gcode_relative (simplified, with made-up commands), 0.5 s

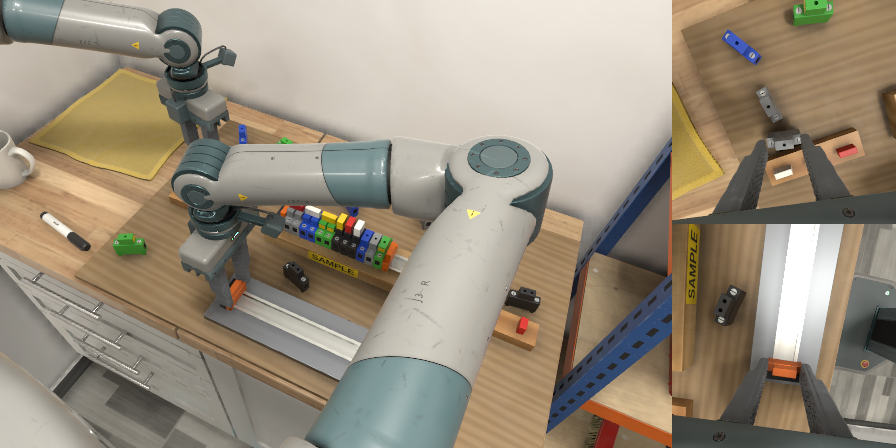R 419 76 66, 0 0 -100, -100 -7 0, 42. L 618 292 87, 0 0 -100, -13 -99 0, 44. Base. Camera 120 -258 748, 57 29 -77, 49 -87 4

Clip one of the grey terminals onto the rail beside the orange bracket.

T1 G91 G1 X-0.2 Y-0.2 Z15.5 A0.0 B0.0 C0.0 S41.7
T2 G91 G1 X-0.6 Y0.7 Z-22.8 A0.0 B0.1 C-0.5 S4.4
